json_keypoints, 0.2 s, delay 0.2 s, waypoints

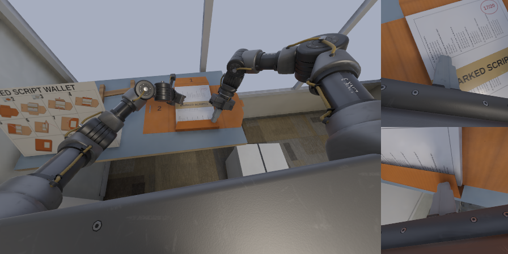R 481 -188 40, -44 41 -80, -5 -90 -44, 0. L 658 -42 28, 50 -38 -78, -61 -79 -1, 0. Base. Camera 114 -10 626, 50 -8 -86, -16 -99 0
{"right": {"points": [533.6, -237.7, 135.5, 481.5, -179.0, 44.2, 480.5, -196.9, 35.4]}, "left": {"points": [598.4, 3.4, 121.3, 652.4, -49.9, 27.8, 664.6, -34.1, 27.9]}, "base": [0.0, 0.0, 0.000]}

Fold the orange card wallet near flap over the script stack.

{"right": {"points": [596.8, -242.8, 159.6, 569.9, -193.0, 53.3, 569.8, -212.0, 46.3]}, "left": {"points": [599.1, 1.0, 110.3, 652.1, -51.7, 15.9, 664.1, -35.7, 15.8]}, "base": [0.1, 0.0, 0.000]}
